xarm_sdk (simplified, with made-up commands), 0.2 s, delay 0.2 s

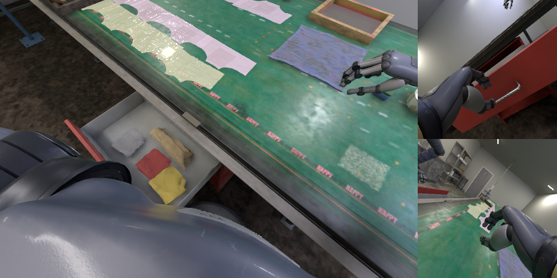R 566 -198 1012, 6 57 -82, 8 82 57, 21, tips 15 29 124, 23 65 125, 6 65 125, -10 40 66, -21 39 60. L 57 495 733, 52 -22 -82, -76 33 -57, 32, tips 15 -24 124, 23 -71 125, 7 -71 125, -10 -40 66, -22 -39 60. Base. Head 22 62. Camera 109 24 1348, 43 18 -88, 38 -93 0
right.set_servo_cartesian([566.1, -197.8, 1011.6, 145.0, 0.1, 174.3])
right.set_gripper_position(183)
right.move_thumb(15.1, 28.8, 124.0)
right.move_index(23.4, 64.5, 125.2)
right.move_middle(6.0, 64.6, 124.8)
right.move_ring(-10.0, 39.8, 66.1)
right.move_little(-21.4, 38.8, 59.8)
left.set_servo_cartesian([57.4, 494.6, 733.2, -145.3, 0.1, -113.3])
left.set_gripper_position(284)
left.move_thumb(14.9, -23.6, 124.0)
left.move_index(23.3, -70.6, 125.4)
left.move_middle(6.5, -70.7, 125.1)
left.move_ring(-10.2, -40.1, 66.2)
left.move_little(-21.7, -38.7, 59.5)
base.move(0.0, 0.0, 0.0)
head.move(22.1, 62.0)

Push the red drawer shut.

right.set_servo_cartesian([566.3, -198.0, 1011.4, 145.0, 0.1, 174.3])
right.move_thumb(15.2, 28.4, 124.0)
right.move_index(23.3, 64.6, 125.2)
right.move_middle(5.9, 64.5, 124.8)
right.move_ring(-10.0, 39.7, 66.1)
right.move_little(-20.8, 38.9, 59.2)
left.set_servo_cartesian([80.4, 478.3, 687.3, -142.2, 0.3, -110.6])
left.set_gripper_position(281)
left.move_thumb(15.0, -23.4, 124.0)
left.move_middle(6.5, -69.9, 125.1)
left.move_ring(-10.2, -40.2, 66.4)
left.move_little(-21.3, -39.1, 58.8)
